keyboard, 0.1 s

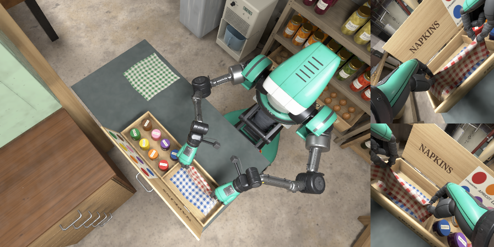R 70 1136 239, 5 98 -17, -57 -11 -82, 0, tips 16 39 124, 17 54 125, 6 44 67, -10 42 59, -21 41 53. L 201 1130 108, -10 99 -5, 88 11 47, 0, tips 16 -53 121, 16 -67 124, 6 -45 63, -10 -43 56, -22 -42 51. Base. Camera 1264, 4 93 37, 100 -5 0

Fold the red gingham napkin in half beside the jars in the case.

-
